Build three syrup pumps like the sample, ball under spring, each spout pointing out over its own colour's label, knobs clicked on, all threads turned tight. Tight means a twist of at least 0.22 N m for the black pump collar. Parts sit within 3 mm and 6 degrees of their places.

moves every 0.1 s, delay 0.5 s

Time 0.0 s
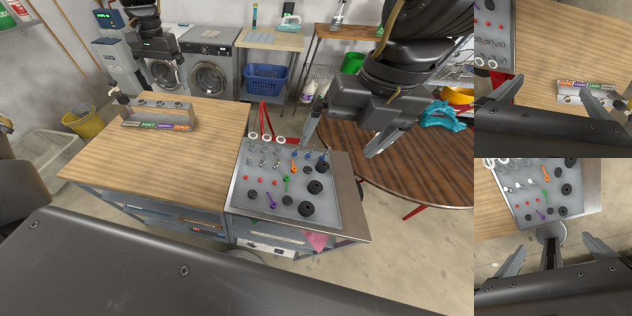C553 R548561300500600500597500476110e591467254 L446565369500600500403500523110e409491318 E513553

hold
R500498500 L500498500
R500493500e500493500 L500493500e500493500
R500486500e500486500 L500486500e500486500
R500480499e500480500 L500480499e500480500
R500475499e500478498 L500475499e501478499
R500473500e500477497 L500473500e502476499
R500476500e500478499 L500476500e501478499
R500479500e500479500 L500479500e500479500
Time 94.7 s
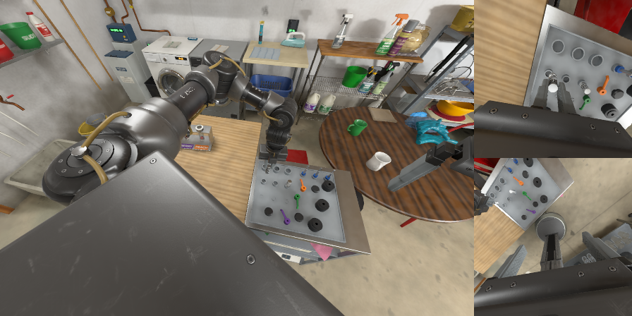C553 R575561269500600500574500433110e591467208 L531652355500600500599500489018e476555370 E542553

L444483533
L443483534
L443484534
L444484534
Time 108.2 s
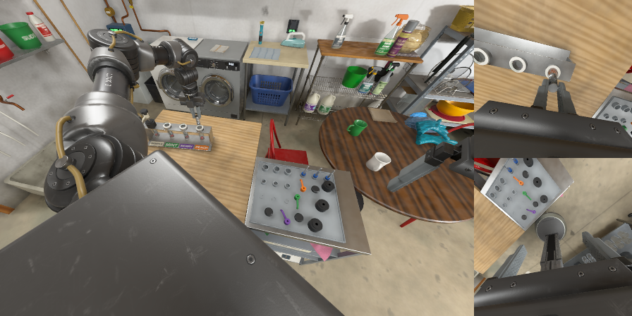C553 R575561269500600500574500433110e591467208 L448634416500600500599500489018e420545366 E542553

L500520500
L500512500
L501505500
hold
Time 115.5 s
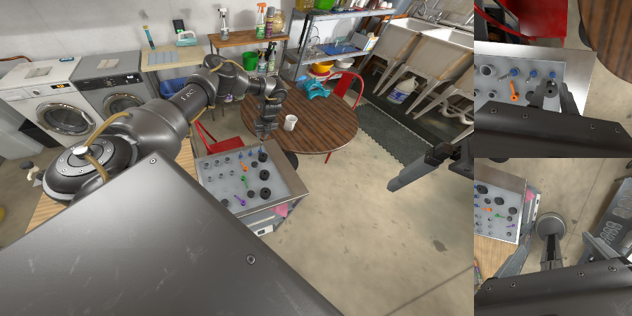C553 R575561269500600500574500433110e591467208 L533656398497599513598501517026e485561367 E542553

hold
L499501500
L500508499
L501517498
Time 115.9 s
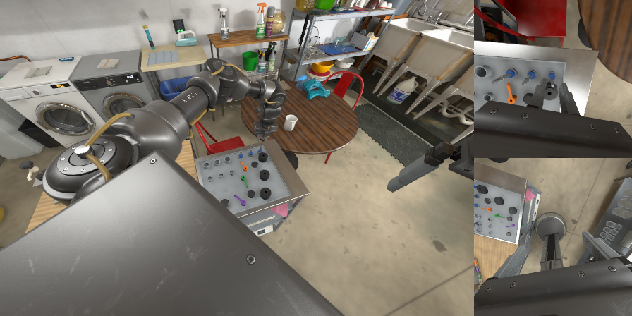C553 R575561269500600500574500433110e591467208 L534658398498599514599500517026e485562367 E542553

L501525498
L501528500
L500525500
L500517500500500500500
L499509500
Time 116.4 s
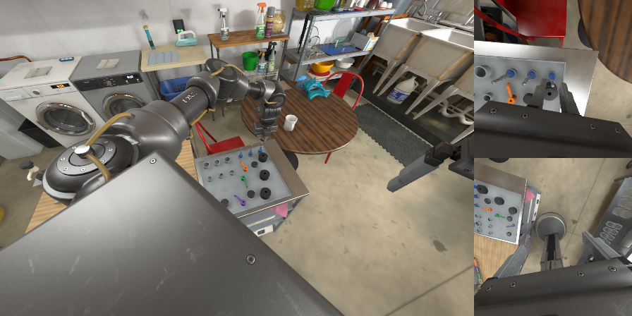C553 R575561269500600500574500433110e591467208 L534660398498599514599500517026e486564366 E542553

hold
hold
L501499500500500500480
hold
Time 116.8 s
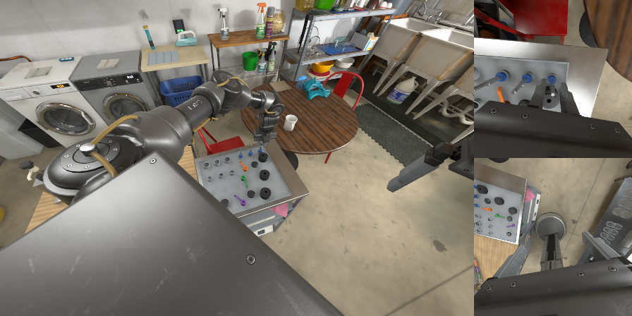C553 R575561269500600500574500433110e591467208 L534670398497599514599500517026e489571364 E542553

hold
hold
hold
L499500500500500500497
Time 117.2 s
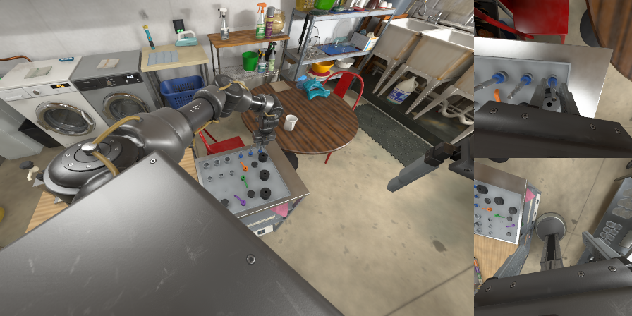C553 R575561269500600500574500433110e591467208 L534672398498599514599500517026e489572364 E542553

hold
L500500500
hold
L500498500
L500490500
L500480500
L500469500e493476507
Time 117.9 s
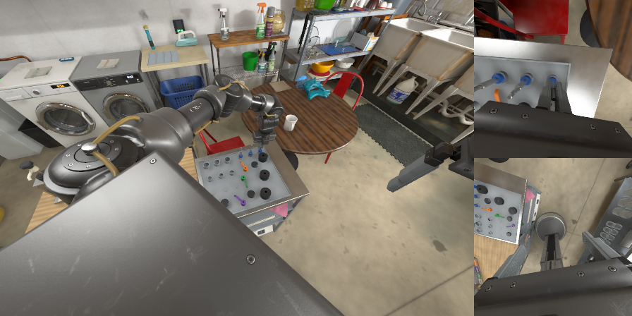C553 R575561269500600500574500433110e591467208 L534672398497599514599500517009e489572364 E542553

L499462500
L500460499
L500460499
L500460500
L500462500
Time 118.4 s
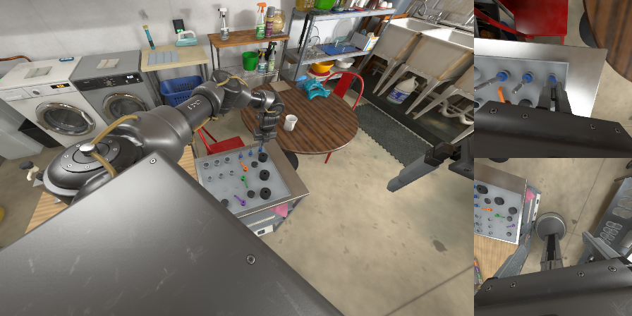C553 R575561269500600500574500433110e591467208 L534664398498599514599500517009e487566365 E542553

L500471500
L500480500e500482500
L500490500
hold
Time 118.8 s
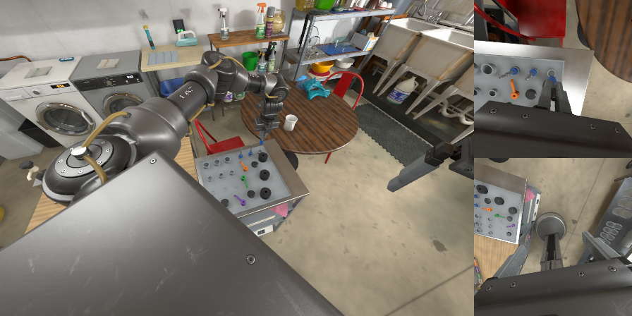C553 R575561269500600500574500433110e591467208 L534647398498599514599500517009e484555368 E542553

hold
L500500500
B500500501
B500500507
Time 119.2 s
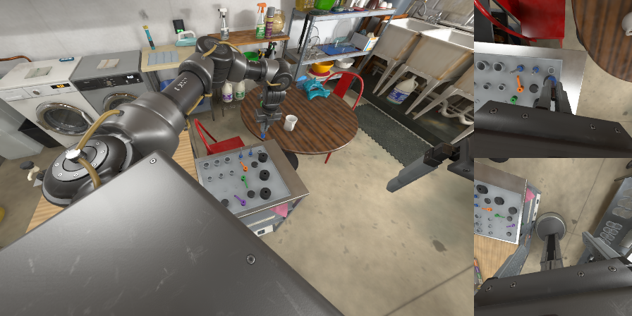C553 R575562269500600500574500433110e591467208 L534639398498599514599500517009e483549368 E542553

B500500519
L499500500 B500500534
R498500502 L497500501 B500500548
B500500559
L497500502 B500500566
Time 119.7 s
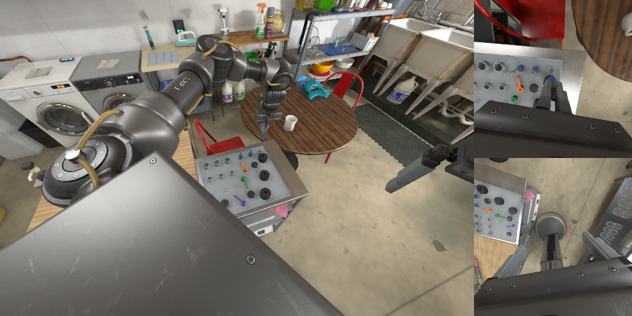C553 R575562269500600500574500433110e591467209 L534639398497599514599500517009e482549368 E542553

B500500572
B500500574
B500500574
B500500571
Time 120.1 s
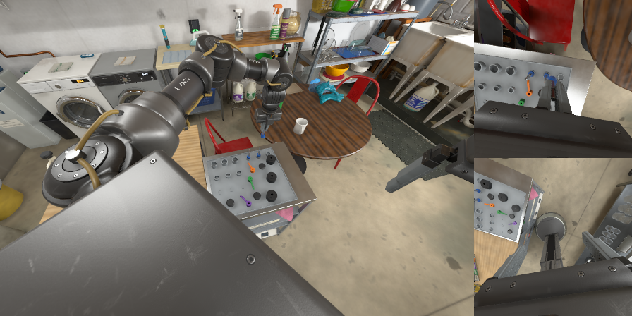C553 R575562269500600500574500433110e591467211 L533639398497599514599500517009e478548368 E542553

L500500499 B500500567
B500500558
B500500547
B500500535
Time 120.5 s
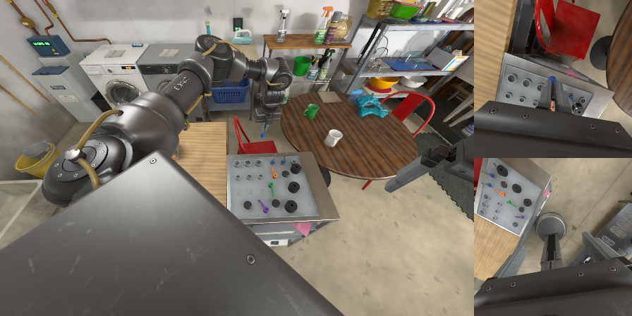C553 R575562269500600500574500433110e592467211 L533639398497599514599500517009e478548368 E542553

L502499498 B500500520
hold
R502500498 L503499498
hold
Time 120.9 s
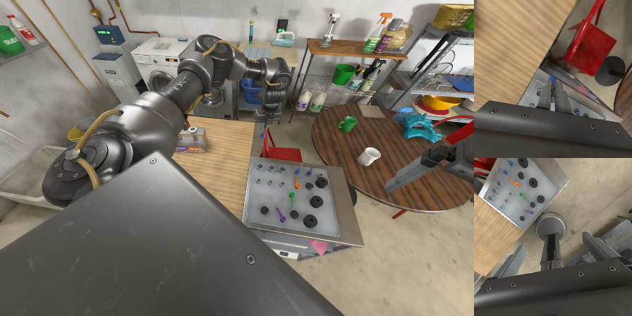C553 R575562269500600500574500433110e592467210 L533639398498599514599500517009e480549368 E542553

hold
hold
L499500501
hold
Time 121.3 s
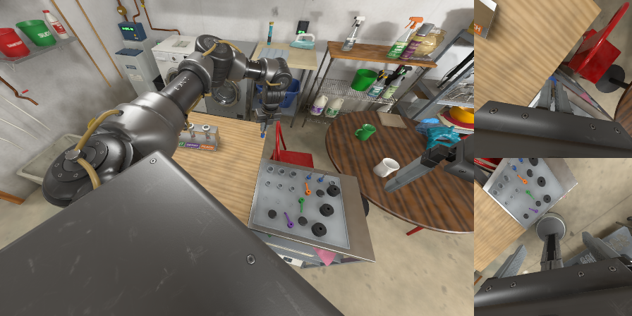C553 R575562269500600500574500433110e592467208 L534639398498599514599500517009e483549368 E542553

hold
hold
L494492501
L485485503500501500500e483484504
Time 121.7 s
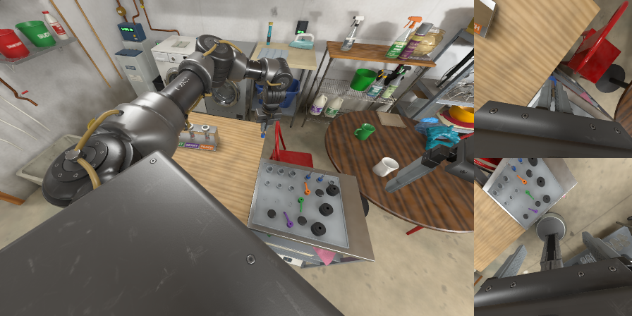C553 R575562269500600500574500433110e591467208 L534639398497599514599500517009e483549368 E542553

L466483507500503500500e467480507
L449485511500504500500e450483509
L437489514500504500500e440489508
L434492514500504500500e437493504
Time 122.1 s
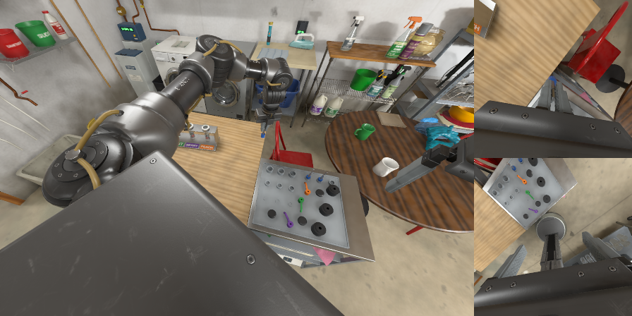C553 R575562269500600500574500433110e591467208 L534639398497599514599500517009e482548369 E542553

L433496514499505500500e439497500
L434495514499505500500e440497496
L434495514500505500500
L434496514500505500500
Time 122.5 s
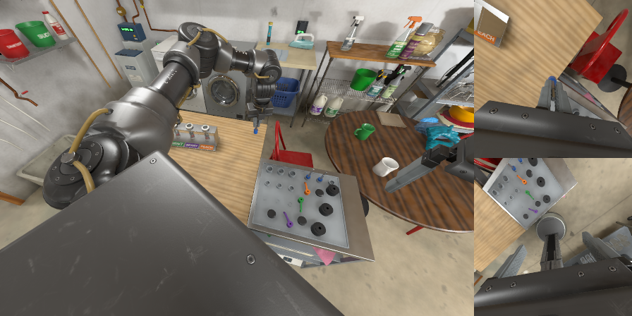C553 R575562269500600500574500433110e591467209 L518633402498599514599500513009e463541372 E542553

L433496514500505500500
L433496514500505500500
L434496514500505501500
L434496515500505501500
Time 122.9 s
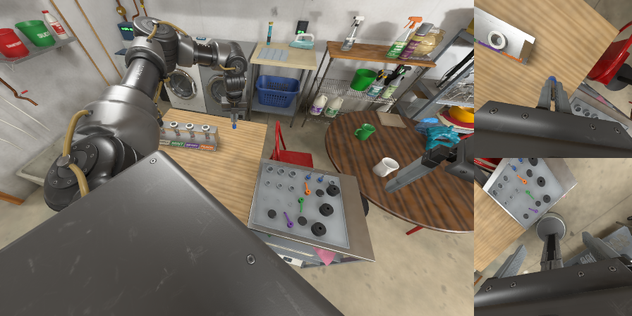C553 R575562269500600500574500433110e592467208 L490631407499599514600500506009e437540370 E542553

L433496514500505501500
L434496514501505500500
L434497514501504500500
L437500514500504500500
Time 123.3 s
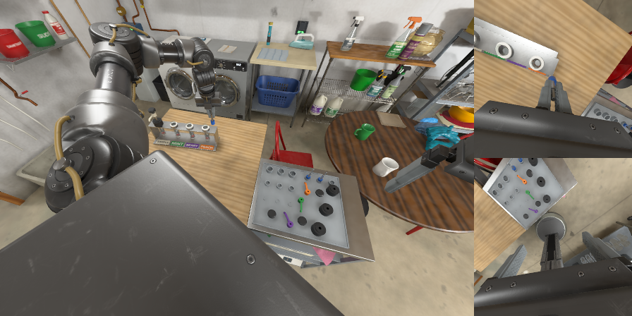C553 R575562269500600500574500433110e592467208 L461629414501599514600499498009e417542364 E542553

L445504512500504501500
L455509510500504501500
L472513507
L487515503
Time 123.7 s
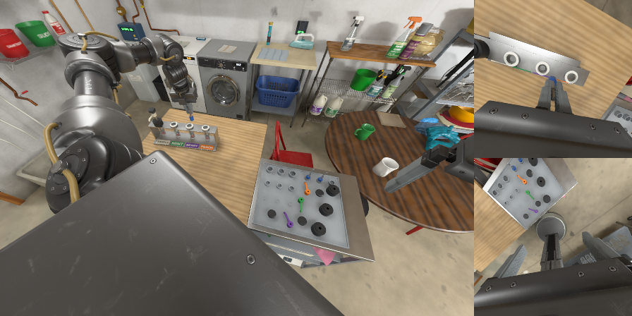C553 R575562269500600500574500433110e592467208 L433627420502599514600500491009e403545358 E542553

L497512501
L500507500
hold
L500500500
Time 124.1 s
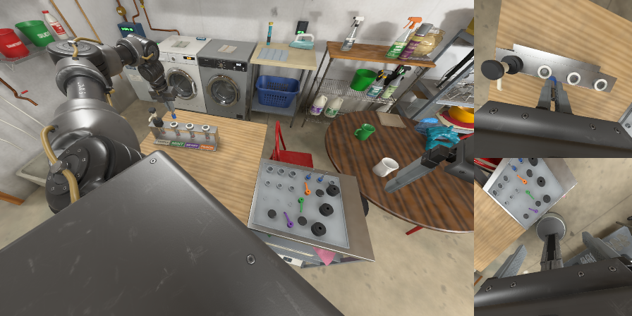C553 R575562269500600500574500433110e592467208 L411630424502599513599499486009e402548357 E542553

L500500500
hold
hold
hold
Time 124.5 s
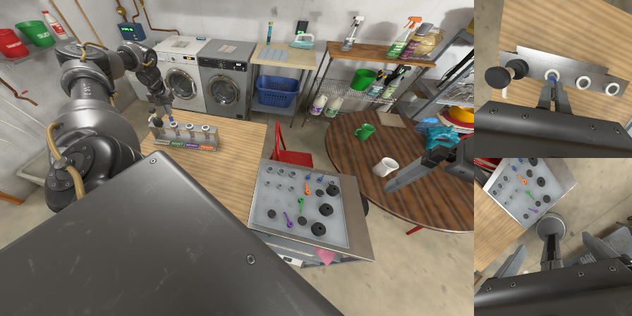C553 R575562269500600500574500433110e592467208 L409635425502599513599500485009e403549357 E542553

L501504500
L501509500501500500500
L501515500
L500518500
L500517500
L500513500
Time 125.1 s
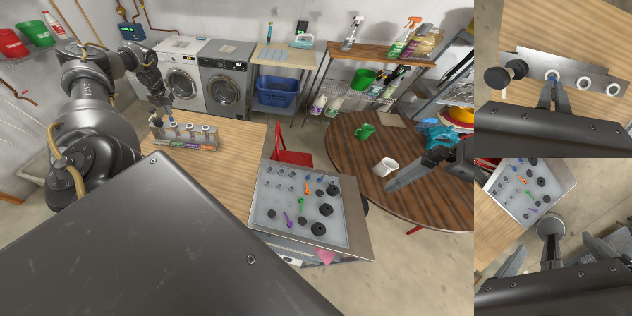C553 R575562269500600500574500433110e592467208 L409635425502599513599500485009e403549357 E542553

L500506500
hold
hold
hold
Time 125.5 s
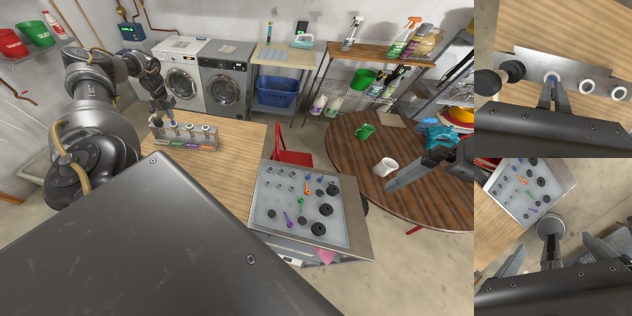C553 R575562269500600500574500433110e592467208 L410642425502599514599500485009e404551358 E542553

hold
L501500500500500500517
hold
hold
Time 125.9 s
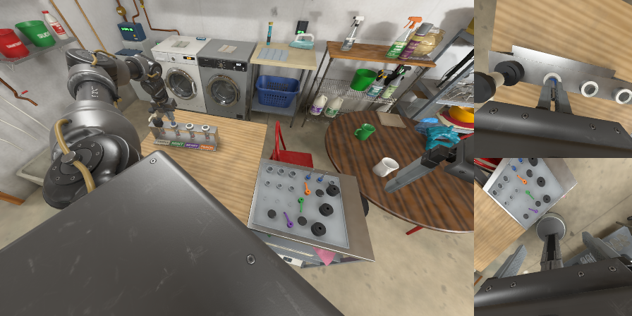C553 R575562269500600500574500433110e592467209 L409644425502599514599500485009e404552358 E542553

hold
hold
hold
hold
hold
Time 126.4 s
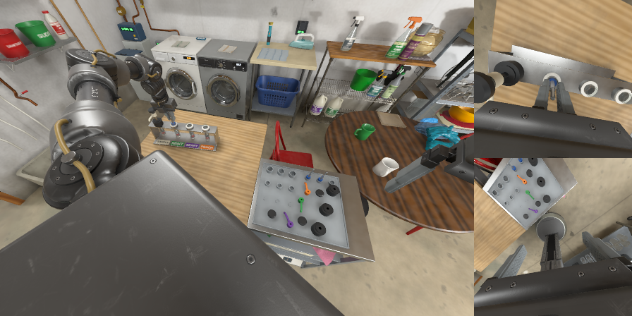C553 R575562269500600500574500433110e592467208 L410644425502599514599500485026e404552358 E542553

L500490500
L500479500
L500471499
L501470497
L508476493499499500500
L518485487499498500500
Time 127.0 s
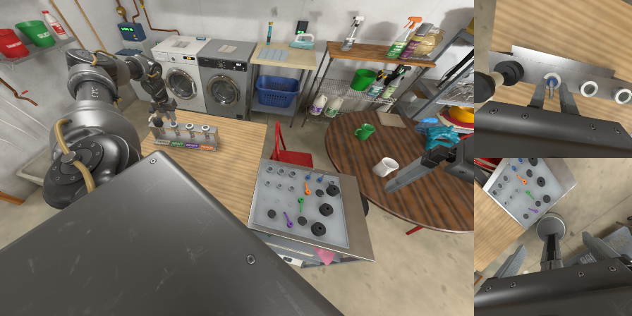C553 R575562269500600500574500433110e592467208 L410643425502599514599500485026e404552358 E542553

L533494475499495500500
L545500465499492500540
L553503460499490500540
L555505458499490500540
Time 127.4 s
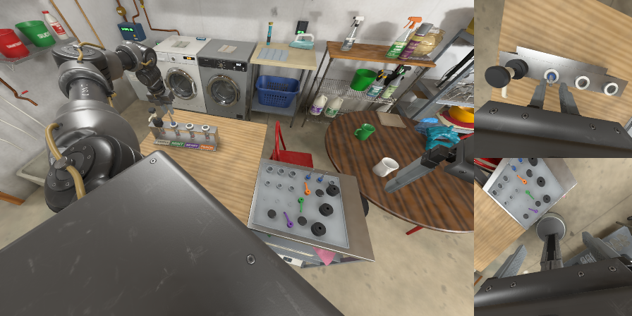C553 R575562269500600500574500433110e592467209 L411631424502599514599500486026e401548356 E542553

L555506457498490500536
L555506458498490499500
L556506458498490499500e523493515
L555506458498490499500e529491518
